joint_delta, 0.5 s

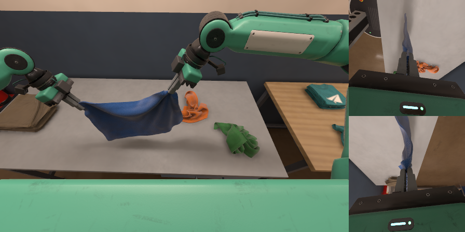R joints 102 34 -90 117 106 -62 -18, 471 10 1220, -1 50 -87, -98 -16 -8, 4. L joints 65 81 -60 116 106 -85 -56, 465 378 1132, -1 -35 -94, 100 -1 -1, 3. Torso joints 758. Base. Head 0 54. Camera 128 2 1538, 58 0 -81, 0 -100 0

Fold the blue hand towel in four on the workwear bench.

R447437465480413593636502 L579512483443439375450497 B500500500
